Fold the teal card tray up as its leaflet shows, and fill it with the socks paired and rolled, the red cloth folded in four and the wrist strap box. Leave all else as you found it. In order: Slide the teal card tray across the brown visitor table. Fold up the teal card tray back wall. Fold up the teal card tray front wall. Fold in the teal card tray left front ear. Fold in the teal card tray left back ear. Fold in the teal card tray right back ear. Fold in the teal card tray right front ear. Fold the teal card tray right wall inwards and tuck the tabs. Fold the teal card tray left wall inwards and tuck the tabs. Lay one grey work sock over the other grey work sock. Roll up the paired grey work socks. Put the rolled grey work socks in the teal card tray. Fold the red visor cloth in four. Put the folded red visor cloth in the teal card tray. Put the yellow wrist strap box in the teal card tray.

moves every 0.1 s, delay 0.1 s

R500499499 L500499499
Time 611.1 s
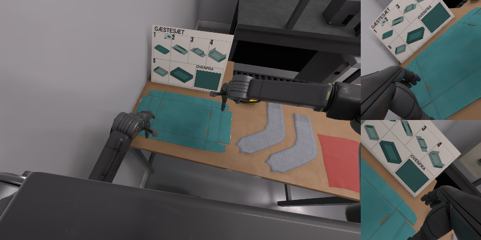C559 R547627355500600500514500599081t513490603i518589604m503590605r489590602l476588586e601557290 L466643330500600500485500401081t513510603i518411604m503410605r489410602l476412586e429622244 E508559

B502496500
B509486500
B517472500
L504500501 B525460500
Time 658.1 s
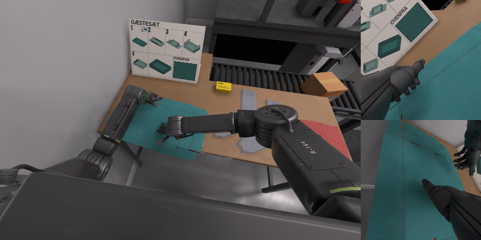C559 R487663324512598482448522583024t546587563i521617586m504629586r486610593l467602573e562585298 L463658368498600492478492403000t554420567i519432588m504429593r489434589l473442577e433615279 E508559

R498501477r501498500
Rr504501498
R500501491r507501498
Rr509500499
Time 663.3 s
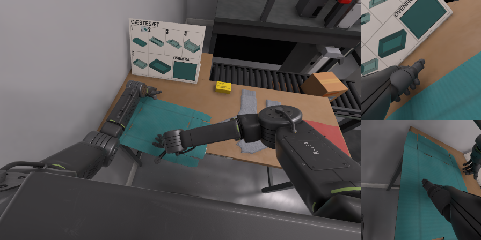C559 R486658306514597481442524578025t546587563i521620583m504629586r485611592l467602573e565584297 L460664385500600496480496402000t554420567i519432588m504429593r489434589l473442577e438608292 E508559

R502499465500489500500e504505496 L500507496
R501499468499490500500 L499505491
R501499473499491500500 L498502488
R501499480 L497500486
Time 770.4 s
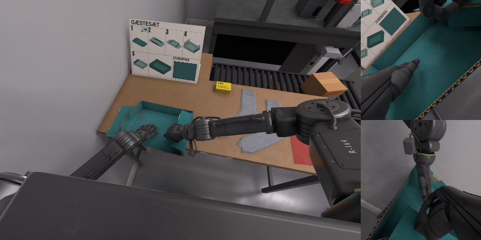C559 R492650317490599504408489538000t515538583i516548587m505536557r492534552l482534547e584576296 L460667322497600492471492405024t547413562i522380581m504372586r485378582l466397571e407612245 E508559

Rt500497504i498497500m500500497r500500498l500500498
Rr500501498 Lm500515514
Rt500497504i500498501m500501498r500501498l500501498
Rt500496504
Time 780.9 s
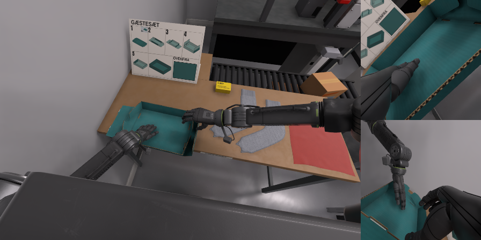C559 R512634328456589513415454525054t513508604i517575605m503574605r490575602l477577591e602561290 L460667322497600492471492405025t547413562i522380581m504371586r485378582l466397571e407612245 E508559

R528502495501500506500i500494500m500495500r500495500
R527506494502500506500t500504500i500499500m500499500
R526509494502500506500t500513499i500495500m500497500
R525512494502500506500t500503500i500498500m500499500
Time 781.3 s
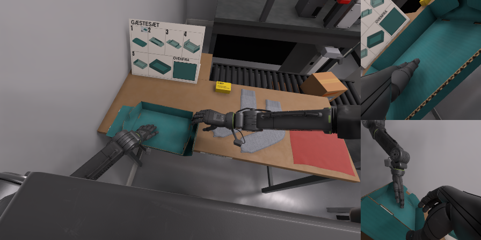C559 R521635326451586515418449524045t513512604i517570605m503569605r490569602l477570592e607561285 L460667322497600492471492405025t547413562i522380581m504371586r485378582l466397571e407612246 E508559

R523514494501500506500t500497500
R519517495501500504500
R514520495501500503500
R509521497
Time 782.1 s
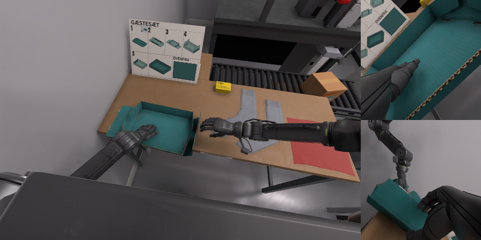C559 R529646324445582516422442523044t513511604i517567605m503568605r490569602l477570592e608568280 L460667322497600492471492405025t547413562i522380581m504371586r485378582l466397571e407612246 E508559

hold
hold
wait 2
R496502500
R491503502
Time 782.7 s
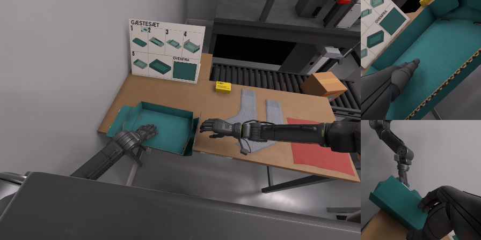C559 R529647324445582516421443523044t513511604i517567605m503568605r490569602l477570592e608570281 L460667322497600492471492405025t547413562i522380581m504371585r485378582l466397571e407612246 E508559

R485503503
R482502504
R479499505
R477497505 Lm501515514
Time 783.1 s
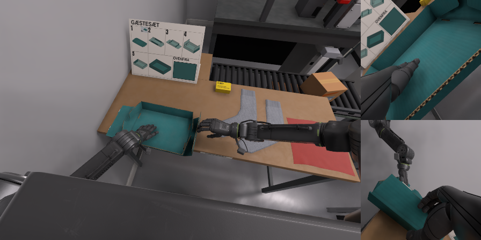C559 R526648325445582516421443523044t513511604i517567605m503568605r490569602l477570592e606572282 L460667322497600492471492405025t547413562i522380581m504371585r485378582l466397571e407612246 E508559

R476497505
R475497505
R476499506
R476501506 Lm501515513
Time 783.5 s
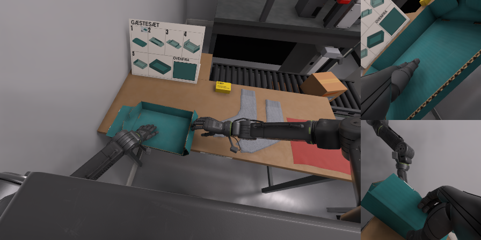C559 R519647327445582516421443523044t513511604i517567605m503568605r490569602l477570592e603573284 L460667322497600492471492405025t547413562i522380581m504371586r485378582l466397571e407612246 E508559

R478503505500500499500 Lm501514513
R480505505499500498500
R483507504499500496500i500502500 Lm501515513
R484508503499500495500 Lm501515513
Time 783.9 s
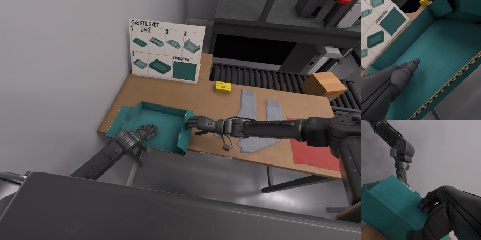C559 R512648328445582516421443523044t513511604i517567605m503568605r490569602l477570592e599575287 L460667322497600492471492405025t547413562i522380581m504371586r485378582l466397571e407612246 E508559

R487508503498500492500
R489508502497500490500
R491508502496500488500i500499500
R492509501496500488500
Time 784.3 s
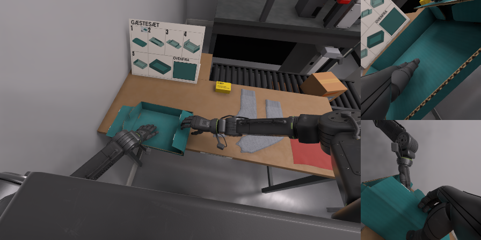C559 R508650329451586514417449524045t513511604i517568605m503568605r490568602l477570592e595576290 L460667322497600493471492405025t547413562i522380581m504371586r485378582l466397571e407612246 E508559

R493509501497500488500m500498500
R494509501497500489500
R496507501498500492500
hold
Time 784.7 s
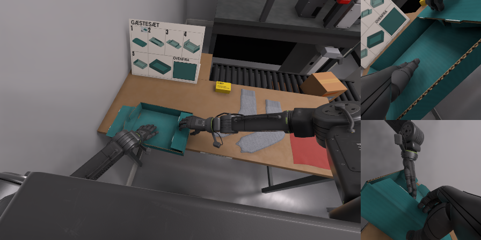C559 R507653330461592511412460526043t513511604i517567605m503566604r490568602l477570592e591573293 L460667322497600492471492405025t547413562i522380581m503371586r485378582l466397571e407612246 E508559

R498503500499500497500m500502502
hold
Rm501503502
Rm501504503 Lm502514513
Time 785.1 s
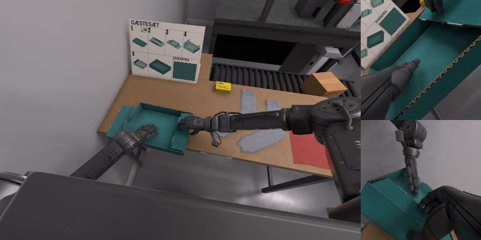C559 R506653330465593511411463526043t513511604i517567605m503565604r490568602l477570592e590572295 L460667322497600492471492405025t547413562i522380581m503371586r485378582l466397571e407612246 E508559

R499504499m501505503
R500505499499500498500
R501506499m500503502
R501508499499500497500
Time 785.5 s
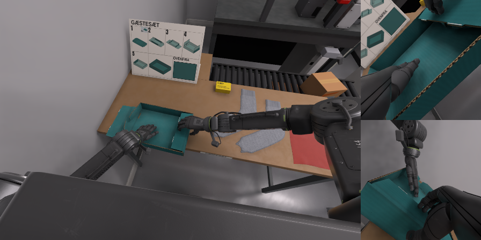C559 R506654330465593511411464526044t513511604i517567605m504569606r490568602l477570592e590572295 L460667322497600492471492405025t547413562i522380581m504371585r485378582l466397571e407612246 E508559

R501509499499500496500
R501509500498500496500m499500500
R500509500498500496500m499499500
R500507500m499498500 Lm501515514
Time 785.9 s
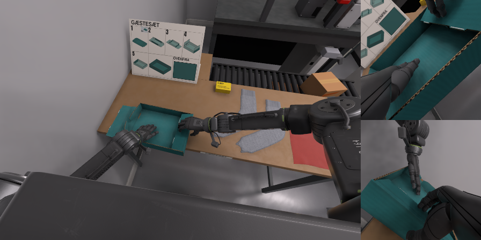C559 R507655330468594510410466526046t513511604i517568605m504571606r490568602l477570592e589572295 L460667322497600492471492405025t547413562i522380581m504371585r485378582l466397571e407612246 E508559

Rm500497500
Rm500496500
Rm500495500
Rm500494500
Rm500493499
Ri501499501m500492499
R501504500500500499500
R501502500500500500500m500491499
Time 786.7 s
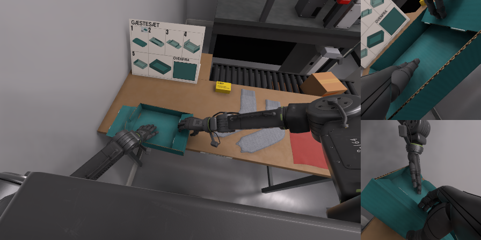C559 R507656330469595509409468526046t513511604i518568605m503571605r490568602l477570592e589571296 L460667322497600492471492405025t547413562i522380581m504371585r485378582l466397571e407612246 E508559

R501499500500500502500i500498500m500491499
R501496499501500504500m500490499
R501494499501500506500
R501492499502500508500
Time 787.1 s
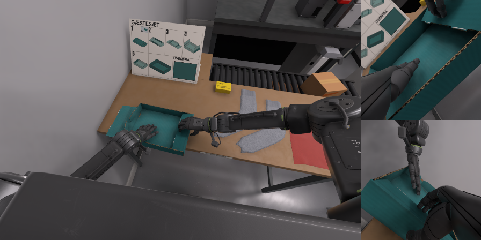C559 R507655330467594510410466526044t513511604i518567606m503568605r490568602l477570592e589572295 L460667322497600492471492405025t547413562i522380581m504371585r485378582l466397571e407612246 E508559

R502492499502500508500i500501500
R502493499502500507500m500496499 Lm500515513
R502496499m500498499
R501498499501500503500 Lm500516513
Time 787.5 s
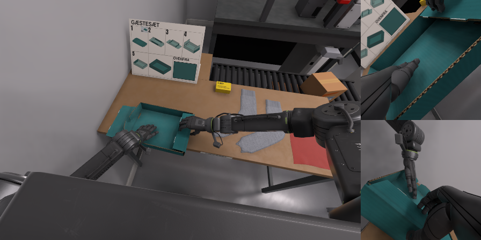C559 R507653330460591512413458525042t513511604i518567605m503563605r490568602l477570592e592573293 L460667322497600492471492405025t547413562i522380581m504371586r485378582l466397571e407612246 E508559

Rm501500500
Rm500501500
Lm501515513
Rm500502501
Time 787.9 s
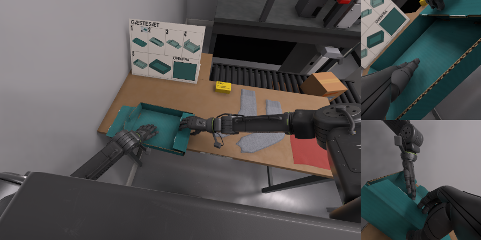C559 R507652330458590512414456525043t513511604i518567605m503564604r490568602l477570592e593574292 L460667322497600492471492405024t547413562i522380581m503372586r485378582l466397571e407612246 E508559

Rm500502501
Rm500503501
hold
hold
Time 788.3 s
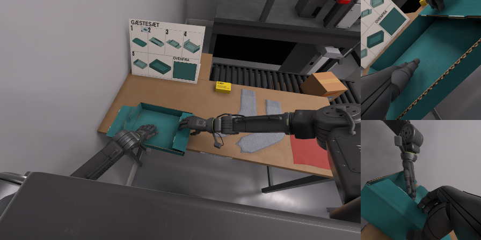C559 R507652330458590512414456525044t513511604i518567605m503566605r490568602l477570592e593574292 L460667322497600492471492405024t547413562i522380581m503372586r485378582l466397571e407612246 E508559

Rm500502501 Lm501515514
hold
R499501500
R499503500
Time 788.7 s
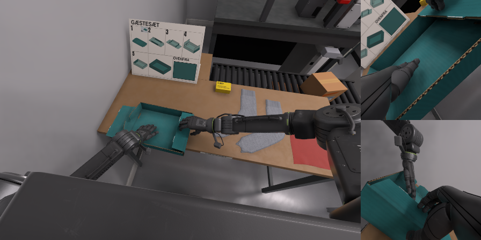C559 R507652330458590512414456525044t513511604i518567605m503568606r490568602l477570592e593574292 L460667322497600492471492405025t547413562i522380581m503371586r485378582l466397571e407612246 E508559

R499506500
R499509500
R499511500m500499500
R499512500
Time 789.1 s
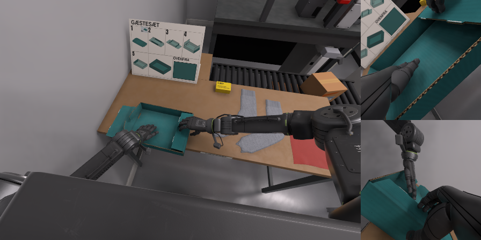C559 R507654330458590512414456525046t513511604i518568605m503570606r490568602l477570592e592575292 L460667322497600492471492405025t547413562i522380581m504371586r485378582l466397571e407612246 E508559

R500512500m501498499
R500511500m501498499
Rm500498499
Rm500497500
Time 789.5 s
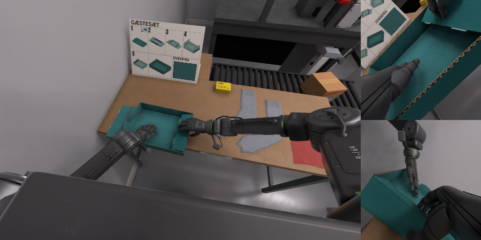C559 R507657330458590512414456525045t513511604i518568605m504569605r490568602l477570592e591577292 L460667322497600492471492405025t547413562i522380581m504371586r485378582l466397571e407612246 E508559

hold
hold
hold
R500505500t500505500m500500501r500495500l500494500
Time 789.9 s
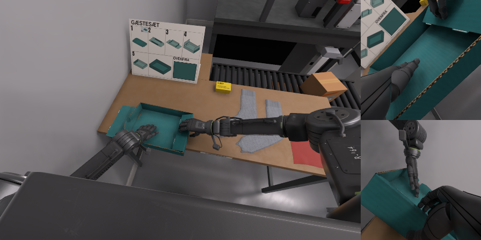C559 R507657330457590512414456525045t513511604i518568605m504568605r490568602l477570592e590578292 L460667322497600492471492405025t547413562i522380581m504371586r485378582l466397571e407612246 E508559

R500507501499501498500
R500508501498500495500t500505500r500495500
R500508500498500492500t500504500r500500499l500495500
R501507500497500490500t500504500r500501500l500495500
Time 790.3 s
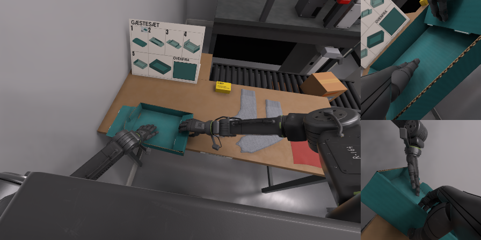C559 R507659330459591512413457525041t513515604i518568605m504569606r490566602l477564592e590578292 L460667322497600492471492405025t547413562i522380581m504371586r485378582l466397571e407612246 E508559

R501507500497500490500t500504500r500501500l500495500
R501506500497501490500t500504500l500495500
R502505500497501489500t500504500l501500500
R503505500496501488500t500506499i500496500m500497499r500499500l500504500
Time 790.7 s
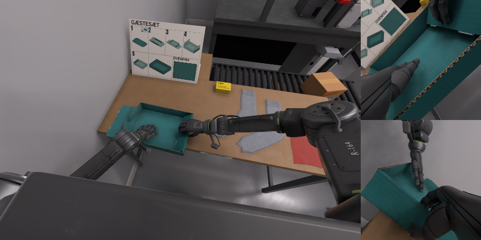C559 R507660330468594510409466526037t513519605i518568605m504569606r490567602l477560592e588575295 L460667322497600492471492405025t547413562i522380581m504371586r485378582l466397571e407612246 E508559

R502504500496500487500i500495500
R501503500495500485500t500505498m500496499l500501500
R501501500495500484500
R500501500495500484500t500503499i500496499r500498500
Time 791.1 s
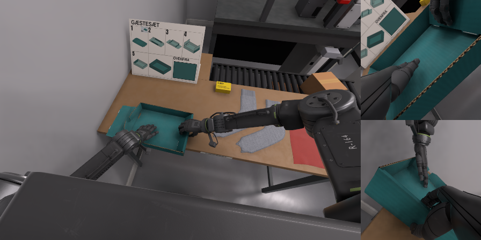C559 R508661330480598506406479527030t513524603i518566605m504567605r490567602l477564592e584570298 L460667322497600492471492405025t547413562i522380581m504371586r485378582l466397571e407612246 E508559

R500501500495500485500t500504499i500495499m500497500r500499500
R500501500496500487500t500505499r500499500
R501500500497500489500t500506499i500495500m500497500r500499500
R501500500t501507499m500497500r500498500
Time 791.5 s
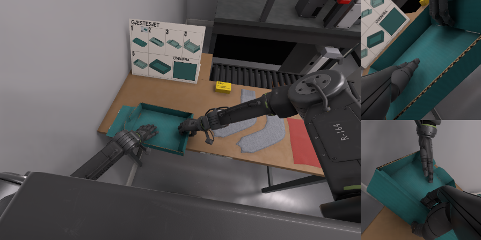C559 R508661330495600501404494528025t513527603i518564605m504565605r490566602l477563592e576562304 L460667322497600493471492405025t547413562i522380581m504371586r485378582l466397571e407612246 E508559

R501500500499500495500t501508498i500494500m500496500l500499500
Rt501508497i499493499r500498500
Rt501510497i499493499m500495499r500498500
Rt501511496i499492498r500498500
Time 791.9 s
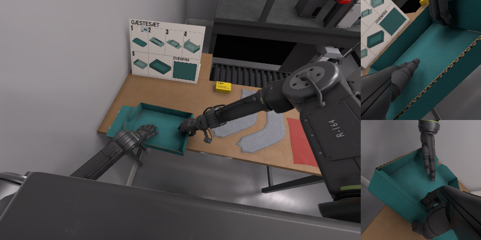C559 R509661329500600500404500528021t513529603i518562605m504563605r490564602l477563592e572558306 L460667322497600492471492405025t547413562i522380581m504371586r485378582l466397571e407612246 E508559

Rt501512496i500491499m500495499r500498500l500499500
R500500500500500501500t501513495m500495499r500497500
R501500499501500504500t501515495i500490499m500494499 Lm500516514
R501500499502500508500t501516494i500489498l500499500
R502500499503500511500t502518493r500497499
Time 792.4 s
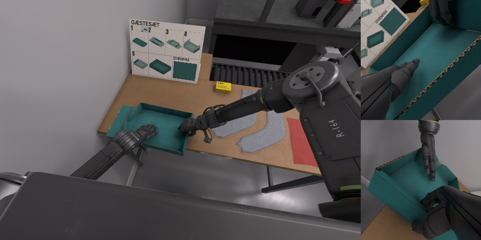C559 R509661330499600500404499528020t513529603i518561605m504562605r490562602l477562592e572559305 L460667322497600492470492405025t547413562i522380581m504371586r485378582l466397571e407612246 E508559

R502500499504500513500t502519492i499488497m500493498r500496499
R502500499505500514500t502520492i499487497l499499500
R502499499504501514500t502521491m500492498
R502499500503501511500t503522490i500487496l500499500
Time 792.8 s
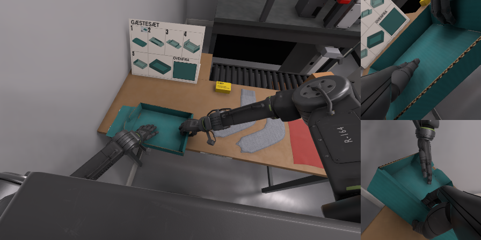C559 R509661329487599504405486527018t513530603i517560605m504561605r489561602l477561592e580565301 L460667322497600493471492405025t547413562i522380581m503371586r485378582l466397571e407612245 E508559

R501499500t503523489i500487496m500493498l500498500 Lm501515513
Rt503524489i500486496m500492498r500497499
Rt503525488i499485496
Rm500491497r500496499l500498500
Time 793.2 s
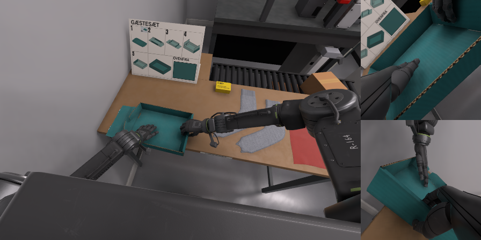C559 R509661329478597506407477527017t513531603i518559605m503560605r489561602l477560592e585570298 L460667322497600492471492405025t547413562i522380581m503371586r485378582l466397571e407612245 E508559

Rt504527486i499484495
hold
Rt504528485i500483495m500490497
Rt503522489i500487496m500493497r500497500
R498500501500500498500t501508497i500496499m500497499r500499500l500499500
R496501501499500495500t500499500i499501500m500501500r500501500l500501500
R495502501498500492500t500499500i499502500m500502500r500502500l500502500 Lm501514513
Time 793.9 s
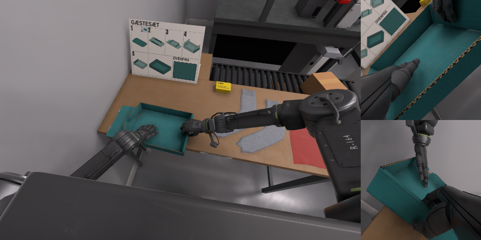C559 R509661329478597506407477527017t513530603i518559605m503560605r489560602l477559592e585570298 L460667322497600492471492405025t547413562i522380581m503371586r485378582l466397571e407612246 E508559

R494503501497500490500t500499500l500503500
R494504501496500488500m500501500l500502500
R496505501496500487500t500503499r500501500 Lm502515513
R497505501497501489500
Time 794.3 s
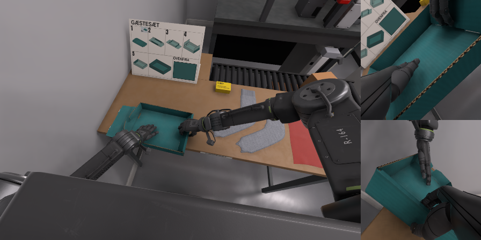C559 R507661330488599503405488528026t513524604i517562605m503563605r489562602l477562592e580566302 L460667322497600492471492405025t547413562i522380581m503371585r485378582l466397571e407612246 E508559

R498504501498501491500t500506499
Rt500500501i501499500r500498500l500498500
R500503500t501505499i500496499m500498499r500494500l500497500
Rt501511497i500493499m500497499 Lm501515514
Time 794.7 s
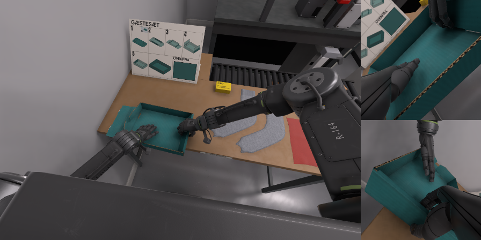C559 R507662330496600501404496529028t512522604i518562605m503563605r489562602l477561592e573561305 L460667322497600492471492405025t547413562i522380581m504371585r485378582l466397571e407612246 E508559

Rt502514496r501498500
Rm500497500r501498499
Rt501509498i500497500
Rt501506499i500499500m500499500
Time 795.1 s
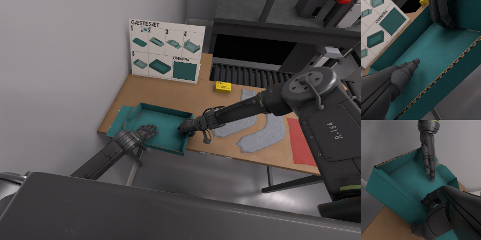C559 R507662330497600501404497529022t513525604i517559605m503560605r490559602l477559592e572561305 L460667322497600492471492405025t547413562i522380581m504371586r485378582l466397571e407612246 E508559

Rt500504499m500501500r499500500
Rt501512497i500496499m500499500
R500500499t503526490i500488497m501495499r500498500
R501500499t505537480i499481494m501490497r501495499
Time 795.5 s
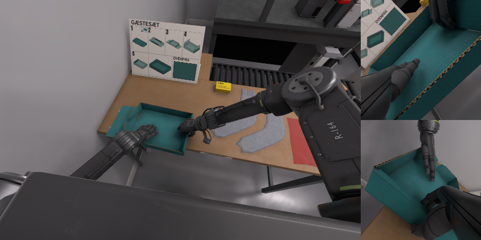C559 R507662330497600501404497529023t513524604i518559605m503561605r489560602l477559592e572561305 L460667322497600492471492405025t547413562i522380581m504371586r485378582l466397571e407612246 E508559

R502499499t505536480
R502499499500499501500t505536479i499480493m500489496r500494499l500497500
R502498499t505535480
R503498499501500501500 Lm501515513
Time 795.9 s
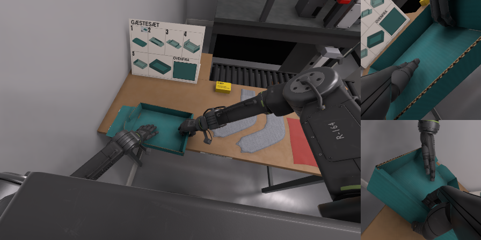C559 R508662330497600501404497528018t512528603i517558605m504559605r489559602l477557592e573561305 L460667322497600492471492405025t547413562i522380581m504371586r485378582l466397571e407612245 E508559

R503498499501500501500r501493498
R503498499
hold
R502497499500501501500t505533481i500479492m500488496l500497500
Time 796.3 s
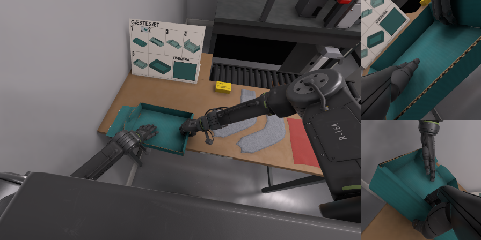C559 R509662329496600502404495528013t513531602i517556605m503557604r490557602l477556592e575562304 L460667322497600493471492405025t547413562i522380581m504371586r485378582l466397571e407612245 E508559

hold
hold
Rt505528483i501483493m501491497r500497500l500497499
R499499500500500500500
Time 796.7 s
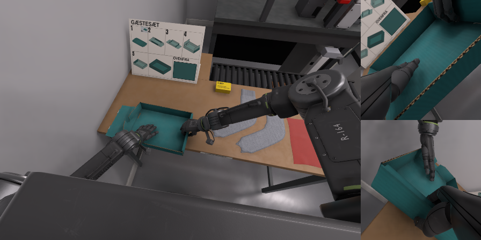C559 R509662329495600502404495528004t513536601i516552604m503553603r490554601l477555592e576562304 L460667322497600493471492405025t547413562i522380581m503371585r485378582l466397571e407612245 E508559

hold
Rr500496499l500498500 Lm503515514
R500498499
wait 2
R499500499
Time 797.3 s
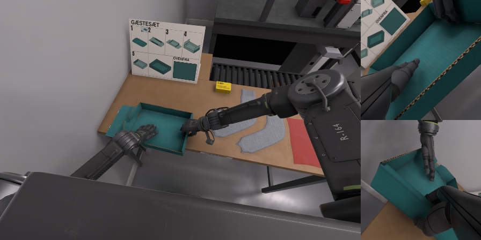C559 R509662329495600502404495528004t514536602i519551604m504552604r490553601l477554592e576562304 L460667322497600493471492405025t547413562i522380581m503371585r485378582l466397571e407612245 E508559

R499501500500500499500
R498502500t504529482r500496499l501497499
R498503500499500498500
R498503500
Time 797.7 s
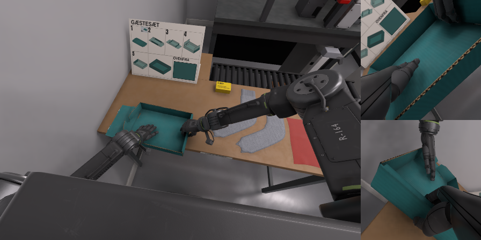C559 R509663329496600502404495528004t514535602i519551604m504552604r490553601l478553591e575562304 L460667322497600493471492405025t547413562i522380581m503371586r485378582l466397571e407612245 E508559

R499504500
R499505500499501498500r500496499l500499500 Lm503515513
Lm504515513
R499505500
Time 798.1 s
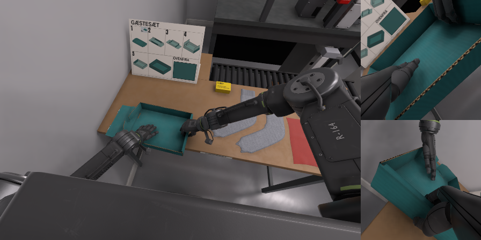C559 R509663330497600501404497528003t514535602i519551604m504552603r490552601l478553591e573561305 L460667322497600492471492405025t547413562i522380581m503371586r485378582l466397571e407612246 E508559

R499505500500500499500
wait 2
Rt502523488i498488496m500495498
Rt501508497i499496499m500498500r500499500l500499500
R499504500t500499500i500501500m500501500r500501500l500501500
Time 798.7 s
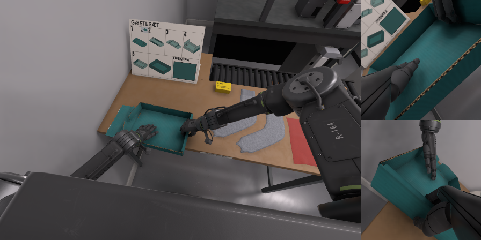C559 R509663330498600501404498528004t514535602i519550604m504551603r489552601l478553591e573561305 L460667322497600492471492405025t547413562i522380581m503371586r485378582l466397571e407612246 E508559

R498504500
Lm504515514
R499501500
Rr500499500
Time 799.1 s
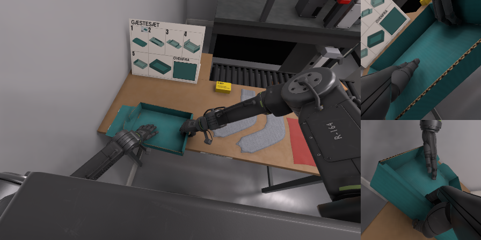C559 R509664330498600501404498528008t513531603i519551604m504552603r489553601l478554591e572562305 L460667322497600492471492405025t547413562i522380581m504371586r485378582l466397571e407612246 E508559

Rt501504499m500498500
Rm500497500 Lm504515513
Rt501505498i501501500
Rt501506498
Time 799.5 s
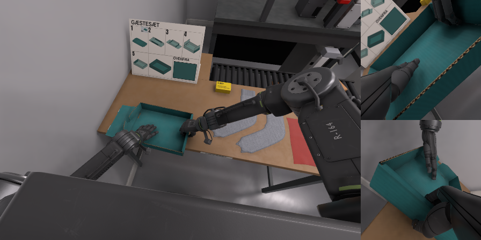C559 R509664330498600501404498528008t513531603i519552604m504551604r489552601l478554591e572561305 L460667322497600493471492405025t547413562i522380581m504371586r485378582l466397571e407612246 E508559

hold
Rt501507498 Lm503515513
Rm500498499
Rt501508497
Rt501504497i500503500m500501499r500503500l500504500
R499498500500500501500t500493500i500511501m500509500r500510500l500510500
R499495500501500502500t500488501i500514502m500512501r500510501l499510500
R500489499502500505500t499486502i498514502 Lm503514513
